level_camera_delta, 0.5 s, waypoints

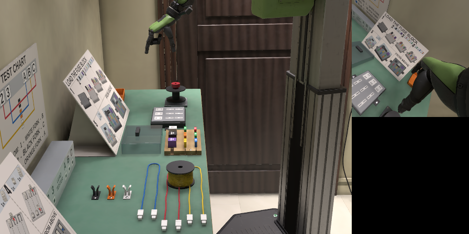R -74 472 1906, -1 100 0, -98 -1 -22, 65, tips 15 -8 124, 15 101 125, 6 43 75, -10 40 66. Base. Camera 1527, -1 37 93, 100 2 0

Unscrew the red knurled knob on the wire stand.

R516502558492521518466t500522500i500475500m500500499r499500500 B500500500
